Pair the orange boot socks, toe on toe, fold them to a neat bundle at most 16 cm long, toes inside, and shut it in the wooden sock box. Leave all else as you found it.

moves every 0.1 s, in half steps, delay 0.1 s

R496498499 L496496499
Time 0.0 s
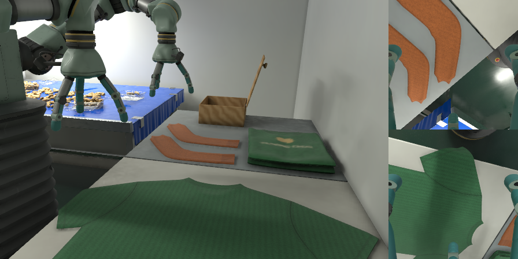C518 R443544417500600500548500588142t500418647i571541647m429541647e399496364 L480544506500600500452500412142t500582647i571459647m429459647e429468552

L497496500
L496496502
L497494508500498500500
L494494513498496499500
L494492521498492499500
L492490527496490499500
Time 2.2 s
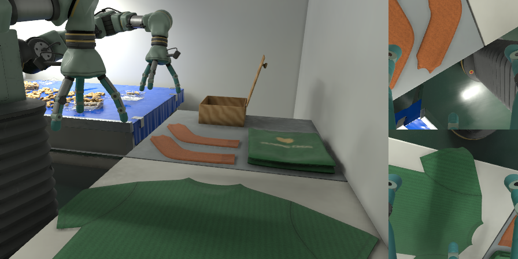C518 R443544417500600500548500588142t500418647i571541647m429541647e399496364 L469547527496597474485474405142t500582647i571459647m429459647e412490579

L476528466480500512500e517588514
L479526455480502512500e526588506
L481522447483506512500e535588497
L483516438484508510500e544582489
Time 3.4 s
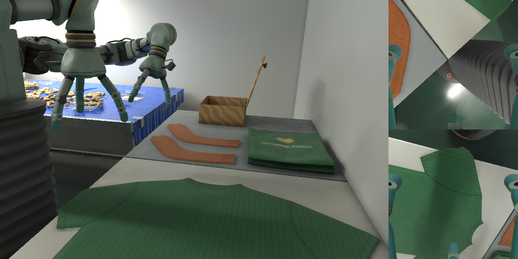C518 R443544417500600500548500588142t500418647i571541647m429541647e399496364 L462551498476588459475454415142t500582647i571459647m429459647e431520571

Re502502504 L489458427509520495500e566480440
L487454433512520492500e561468436
L486450438513518490500e554460441
L485448445516518490500e550452440
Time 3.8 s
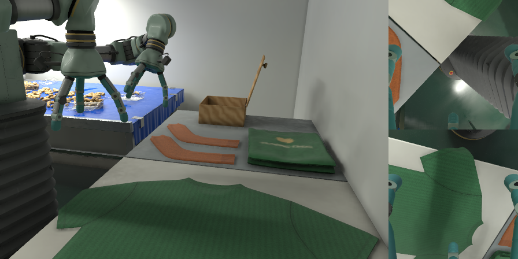C518 R443544417500600500548500588142t500418647i571541647m429541647e399496364 L461545487475591467465460415142t500582647i571459647m429459647e440516563

L485446452517516488500e543444442
L485446458518514486500e536438445
L486446463518510484500e529438451
L486448469519508482500e523434452
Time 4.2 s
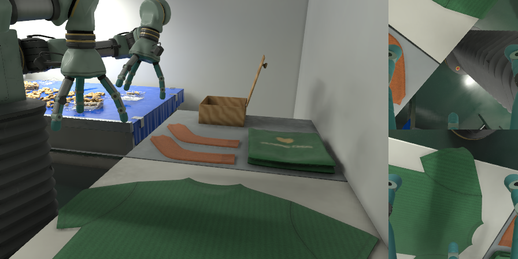C518 R443544417500600500548500588142t500418647i571541647m429541647e399496364 L459539481478595476457468415142t500582647i571459647m429459647e445510556

L487448474519506482500e518434455
L488450480519506482500e512434459
L488452483518504484500e507436462
L487456487517502485500e503440467
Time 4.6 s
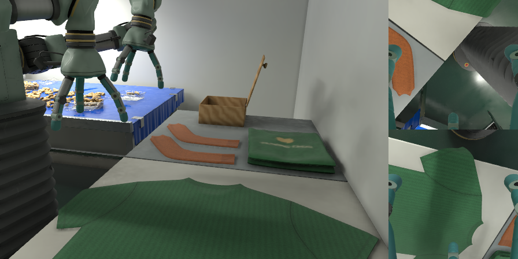C518 R443544417500600500548500588142t500418647i571541647m429541647e399496364 L458531478487598487451482414142t500582647i571459647m429459647e448497549

L487458490517500485500e501444470
L489462494514500486500e497448475
L491464495513500487500e496452476
L492470497512500489500e495460481
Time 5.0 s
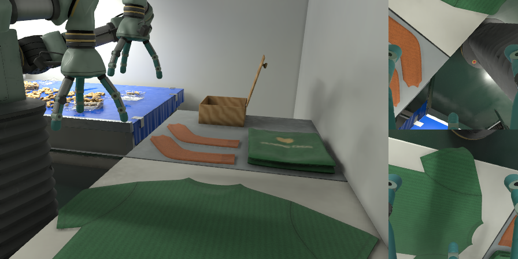C518 R443544417500600500548500588142t500418647i571541647m429541647e399496364 L457525477495600495450493414142t500582647i571459647m429459647e447489545

L492474497510500490500e495466483
L494478498e496472486
L494482498505498494500
hold
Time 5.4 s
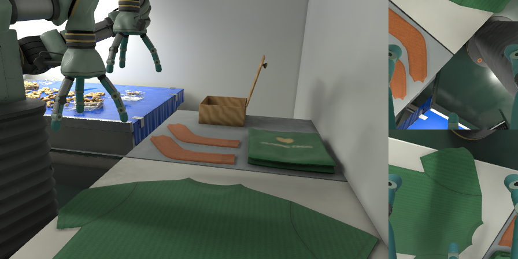C518 R443544417500600500548500588142t500418647i571541647m429541647e399496364 L456522477498600499450498413142t500582647i571459647m429459647e447485543

hold
L496496499501500498500
hold
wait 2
L496496499
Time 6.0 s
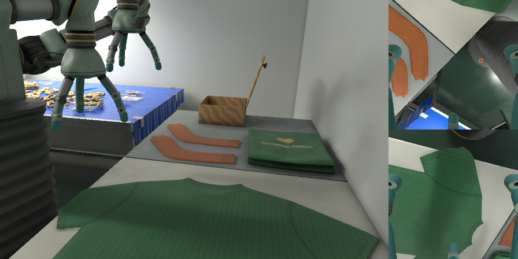C518 R443544417500600500548500588142t500418647i571541647m429541647e399496364 L456521477500600500451500413142t500582647i571459647m429459647e446484543

L494494498
hold
L494494498
hold
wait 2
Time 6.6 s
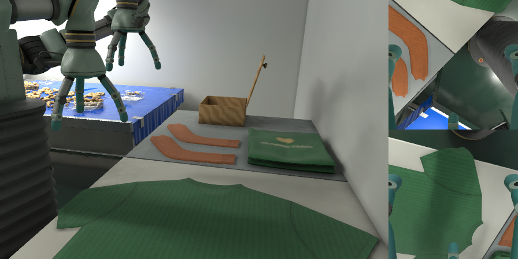C518 R443544417500600500548500588142t500418647i571541647m429541647e399496364 L456521476500600500451500413142t500582647i571459647m429459647e446483543

B500501501
B502503507
B504508516
B506513528
B508519539
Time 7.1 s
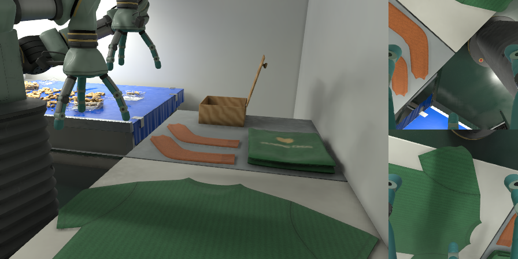C518 R445544419500600500546500589142t500418647i571541647m429541647e402496366 L456521479500600500452500412142t500582647i571459647m429459647e446483545

B511524550
B513529558
B514532566
B515535573
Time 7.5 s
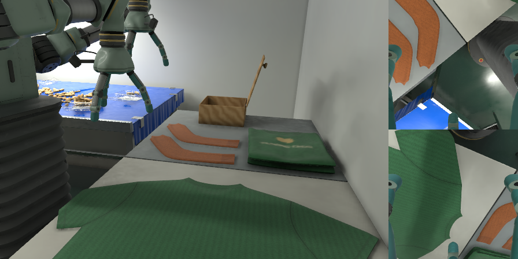C518 R457544440500600500534500594142t500418647i571541647m429541647e421496381 L460521500500600500464500407142t500582647i571459647m429459647e441483565

B516538579
B517541584
B517542587
B518543588
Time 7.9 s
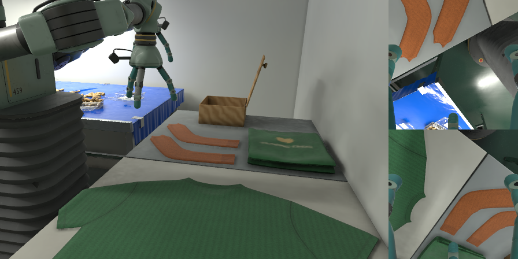C518 R470544476500600500514500599142t500418647i571541647m429541647e447495411 L461521536500600500485500401142t500582647i571459647m429459647e428483595

B518543587
B517542585
B516540582
B516538577
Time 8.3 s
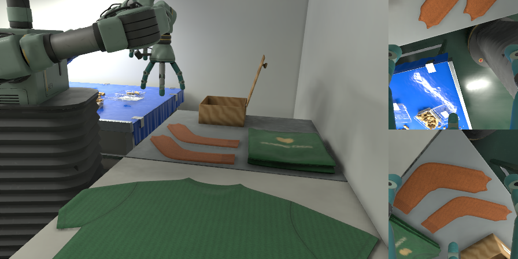C518 R476544520500600500489500599142t500418647i571541647m429541647e469495451 L453521576500600500509500400142t500582647i571459647m429459647e407483625

B515534571
B513531564
B511526555
B510522545
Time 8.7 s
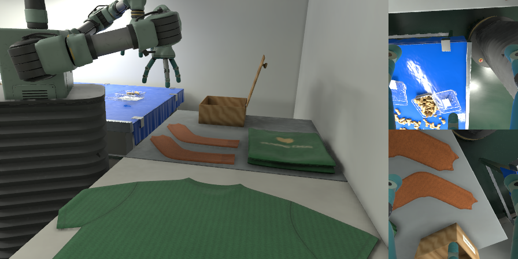C518 R472544556500600500470500595142t500418647i571541647m429541647e480495487 L438521607500600500529500404142t500582647i571459647m429459647e384483645

B508517535
B506512525
B503506513
hold
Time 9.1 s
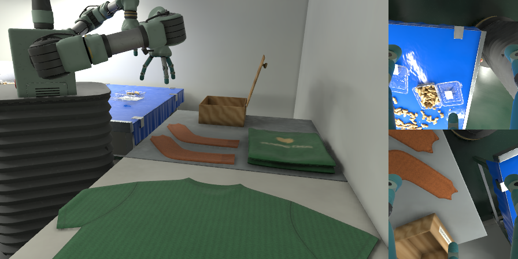C518 R467544575500600500460500592142t500418647i571541647m429541647e482495506 L428521621500600500538500408142t500582647i571459647m429459647e370483654

hold
hold
hold
hold
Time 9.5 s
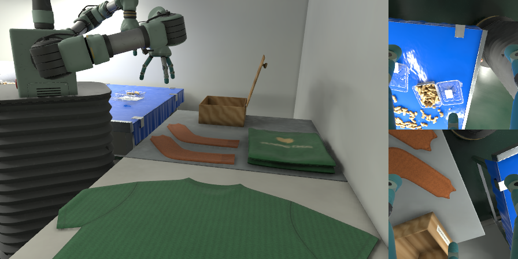C518 R467544575500600500459500591142t500418647i571541647m429541647e483496508 L428521621500600500539500408142t500582647i571459647m429459647e369483654

R512504482501498498500t500505500i496498500m504498500 L508510481t500495500i495503500m505503500
R532510456503494500500t500512500i490494500m510494500 L519522457t500488500i489506500m511506500
R558520421504488498500i490494500m510494500 L538540423t500488500i490506500m510506500
R580528395505484497500t500510499i491495499m509495499 L552556399t500490500i491505500m509505500
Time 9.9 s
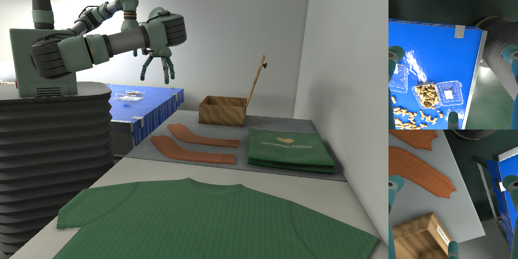C518 R469545573501600501458500591132t500426647i564537647m436537647e485497503 L429523619500600500539500408131t500574647i564463647m436463647e374484654

R595536377507482495500t500506500i491495500m509495500e548564369 L563570379t500494500i491506500m509506500
R603538367508480496500t500505500i490495500m510495500e542574357 L568578370t500495500i490506500m510506500
R605540361508478496500t500505500i490494500m510494500e533582350 L570582364t500495500i490506500m510506500
R608540358508478496500t500506500i490494500m510494500e521586348 L569584361t500494500i490505500m510505500
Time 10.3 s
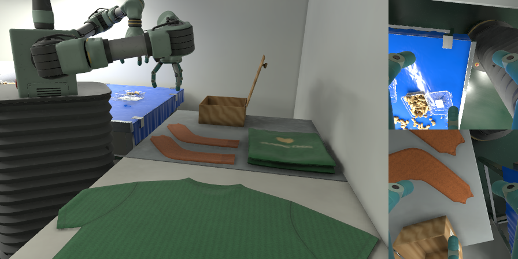C518 R481550558502600504451498587112t500434647i555532647m445532647e491504488 L437532605500600501539501408111t500566647i554469647m446469647e387486651

R609540357507478495500t500507500i490494500m510494500 L571584359t500493500i490505500m510505500
R609542357508478493500t500508500i490494500m510494500 L571584359t500492500i490506500m510506500
R609542357507478495500t500509500i490494500m510494500 L571584359t500491500i490506500m510506500
R609542357508478496500t500509500i490494500m510494500 L569584361t500491500i490506500m510506500
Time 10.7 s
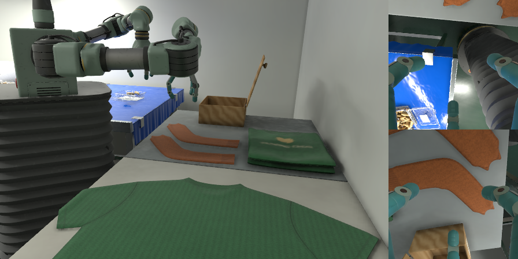C518 R498556538503600509441495580088t500442647i543525647m457525647e493516465 L448544584500600501539501408089t500558647i543475647m457475647e409492642

R610542358508478496500t500509500i490494500m510494500e471576385 L569584361t500491500i489506500m511506500
R609542359508478496500t500509500i489494500m511494500e469572401 L570586364t500491500i489506500m511506500
R608546361508478496500t500512500i489494500m511494500e466574417 L568588365t500489500i489506500m511506500
R604550366508478496500t500512500i495497500m505497500 L564594374t500488500i495503500m505503500
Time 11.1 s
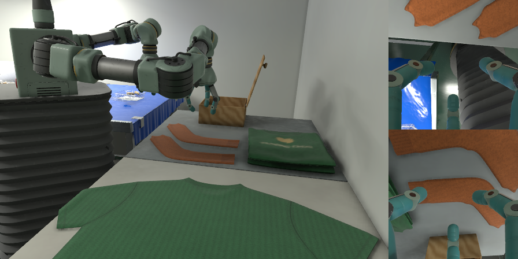C518 R515563517503599514432492573063t500453647i531518647m469518647e489527446 L459557563499600500539501408063t500547647i531482647m469482647e428500626

R586568385505482497500t500512500i495497500m505497500 L552602396t500487500i495503500m505503500
R568586408505486497500t500512500 L538610423t500487500
R540592443502490497500t500503499i494496498m506496498 L522602453t500497499i493504498m507504498
R522582469t500510496i484491493m516491493 L510586477t500490496i485509493m515509493
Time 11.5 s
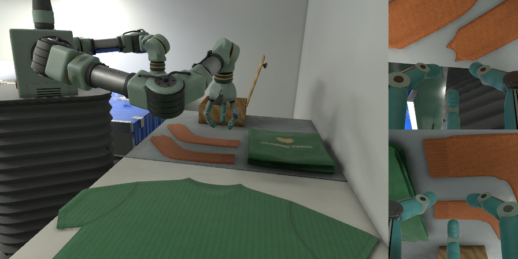C518 R529572498503598518425490565043t500468647i524514647m476514647e484537437 L468572546499600501539501408042t500532647i524486647m476486647e440510610

R507554488t500502499i498499499m502499499 L503556490t500497500i501500500m499500500
R501530496t500510498i492496497m508496497 Li504498502m496498502
Rt500498502i508505503m492505503
Rt500499502 Li504498501m496498501
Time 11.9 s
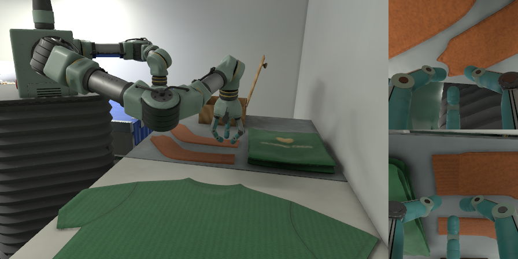C518 R532583494503598519423490563024t500476645i516509644m484509644e482544435 L470584543500600500539500408033t500526647i521488646m479488646e441518607

hold
hold
R496496502m498501501
Ri501500501m499500501
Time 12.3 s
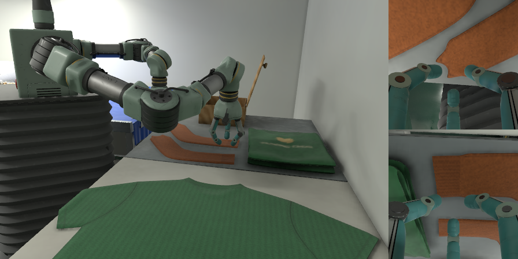C518 R532584494503598519423491563037t500473647i522513646m477513646e482544435 L470584543500600500539500408037t500526647i523487646m477487646e441518607

L496496505
L495496506
hold
L496498505
hold
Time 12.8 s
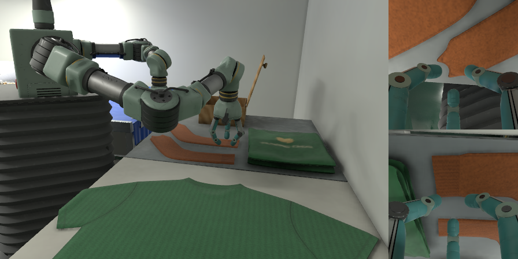C518 R532583494503598519423491563037t500473647i523513647m477513647e482544435 L470584544500600500539500408037t500526647i523487646m477487646e441518608

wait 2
R496516499 L494518498
R493538499 L492540497500498500500
R491560498 L491562495e501556493
R493568499 L494570495e498560496
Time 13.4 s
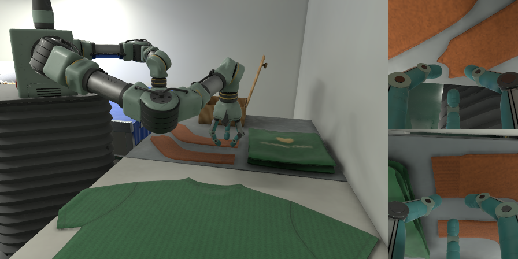C518 R532585494503598519423491563037t500473647i523513647m477513647e481545435 L469586543500600500539500408037t500526647i523487646m477487646e441520607

R496562499 L495562496
R496548502 L496548499
R496530502 L497530500
hold
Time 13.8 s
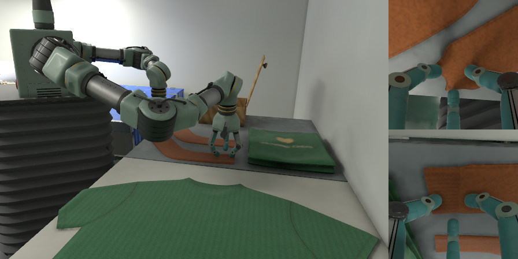C518 R532595494503598519423490563037t500473647i523513647m477513647e479551435 L469596543500600500540500408037t500526647i523487646m477487646e441527607

hold
hold
Lt500501500
R497506500
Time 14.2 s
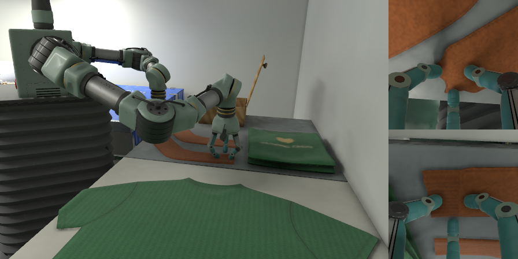C518 R531596494504598519423491563036t500474646i522513646m477513647e479552435 L469597543500600500540500408036t500526646i523487646m477487646e441528607

Li500499501m500499501
Ri502501501
Lt500501501
Lm499499501
hold
Rt500503501i498498501m504498500 Lt500497501i497501501m503501501
R494506501t500511501i491494501m511494500 L497506500t500488500i490506500m510505500
R493506499t500511500i490494500m511494500 L500506497i489506500m510506500
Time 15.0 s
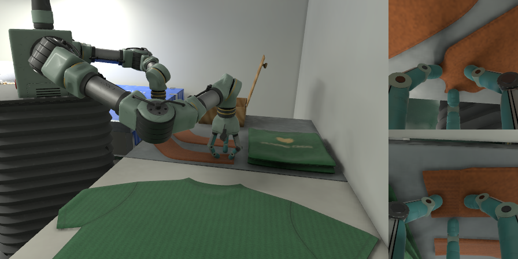C518 R531596494504598519423491563035t500475646i522513646m477513647e479552436 L469597543500600500540500408036t500526647i522487647m478487647e441528606

R490506500t500509500 L501506496i492505500m508505500
R488504498t500509496i488493494m513493493 L499506494t500491496i488507494m512507494
R487504497t500517491i479487486m522487485 L499504494t500483491i479513486m521512486
R487502497t500521487i474484480m527484479 L499504494t500477487i473516479m527516479
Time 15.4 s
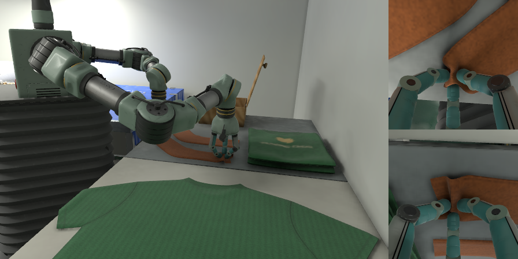C518 R531597494504598519423491563009t500488645i511507646m489507646e479552435 L469597542500600500540500408010t500513646i511493646m489493646e441528606

R487498497500502500500t500518489i478486483m522487483 L499500494t500481489m524513482
R487498497 L499498494i477514482
R488498496t500517490i479487484m521487484 L501498493i477514482
R490496497 L501496493
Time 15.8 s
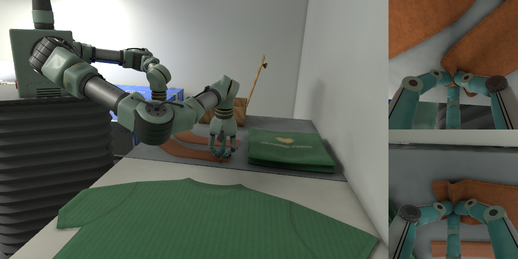C518 R529597493504598519423491564001t500491644i507505643m493504643e478552433 L470597541500600500540500408003t500509644i507495644m491495644e442529604

R491478498i480487485m520488485 L501478496
R492456504t500516491 L499456502i478513483m523513483
R490424515500502500500i480488485m519488485 L496426518500502500500
R488402528500504500500t500515491i481488486m519489486 L492404532500504500500
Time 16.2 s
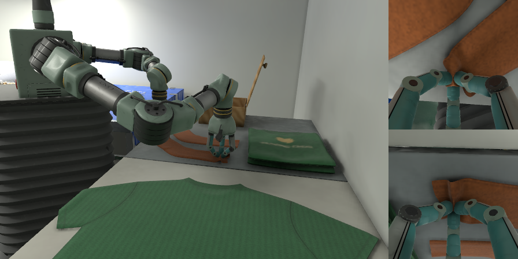C518 R528595493503598518424491564001t500491644i507505644m493504644e478551432 L470596540500600500540500408003t500509644i507495644m491495644e442527604

R485388539m518489486 L491390547
R482388542500506500500t500514492i482489487m517489487 L491388554500506500500t500483490
R485400539 L490402548m522512484
R485420532i483489488m517490488e521460525 L492420539500504500500i479513484
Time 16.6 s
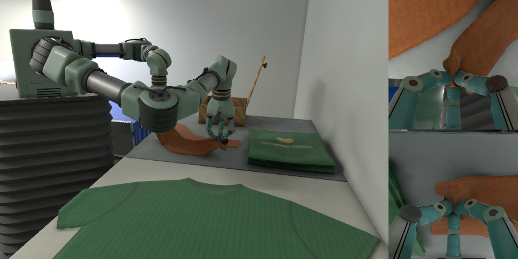C518 R527581497504598518425491565001t500491644i507505644m493505644e482542434 L469581546500600500538500408003t500509644i507495644m491495644e440516609

R489448520500502500500t500513492 L493448525
R493470512m516490488 Lt500484490
R496486505t500513493 Li479512484
Ri484490489m516490489 Li480512485m521512485
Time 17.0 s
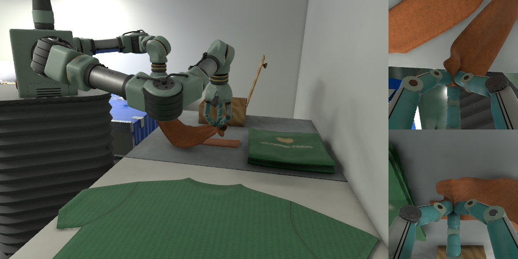C518 R525571501504598518426491567001t500491644i507505644m493505644e484537436 L469571550500600500537500407003t500509644i508495644m491495644e438509613

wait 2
Lt500484491
Rt500512493m515491489
R496494502t500511494i485491490m514491490
Ri486491491
Rm513491491 Lt500485491i481512486m520511486
R496494502 Li481511486
